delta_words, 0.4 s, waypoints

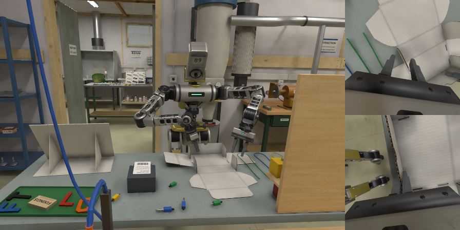R 162 512 1169, 34 94 4, 14 0 -99, 3. L 352 455 1010, -26 95 -17, -85 -15 50, 40. Base. Camera 550, 1 25 97, 100 -2 0

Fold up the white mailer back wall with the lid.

R right 0 tipaway 1 close 3 L left 7 up 4 near 7 tipaway 11 ccw 25 tipright 8 B500500500
